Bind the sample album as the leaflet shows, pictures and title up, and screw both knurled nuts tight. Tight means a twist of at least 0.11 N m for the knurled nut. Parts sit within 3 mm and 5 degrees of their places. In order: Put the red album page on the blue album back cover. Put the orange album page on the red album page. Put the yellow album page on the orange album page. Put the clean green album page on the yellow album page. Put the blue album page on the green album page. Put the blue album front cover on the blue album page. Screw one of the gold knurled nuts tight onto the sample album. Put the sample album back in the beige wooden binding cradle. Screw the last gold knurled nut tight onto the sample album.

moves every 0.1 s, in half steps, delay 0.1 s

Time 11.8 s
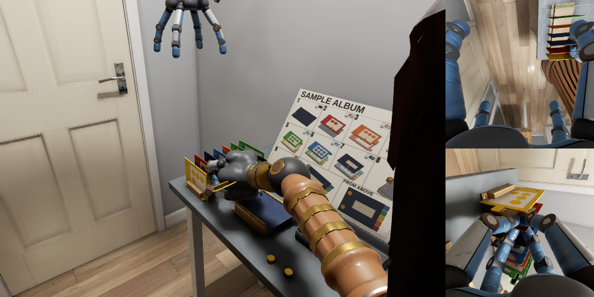C527 R494603417447542573540436566004t500488678i512500679m500512679r488500678e543565262 L472526482500600500597500477195t500610679i610500679m500390679r390500679e377470440

Rt500521486r530500478
R501492496
R504474491i470500478m501470478r529499478
R508456485e520492494
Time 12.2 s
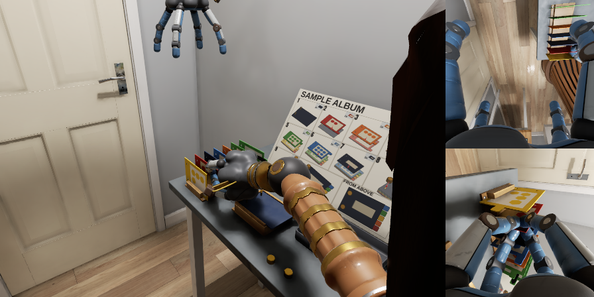C527 R494602417447542573540436566002t500489677i511500678m500511678r489500678e543565261 L472526482500600500597500477195t500610679i610500679m500390679r390500679e377470440

R510446482498500501500
R518442475495500505500
R529440464486502515500
R541440454480504524500
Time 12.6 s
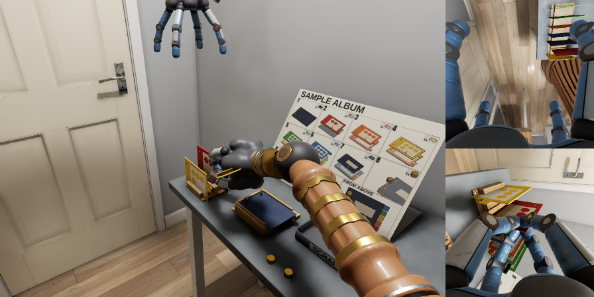C527 R498590413446543572542439567002t500489677i511500678m500511678r489500678e547563257 L472526482500600500597500477195t500610679i610500679m500390679r390500679e377470440

R547440449477502528500e536482478
R547442447475502527500e541478481
R548450452475504527500e537478484
R547462456475504527500e530480486
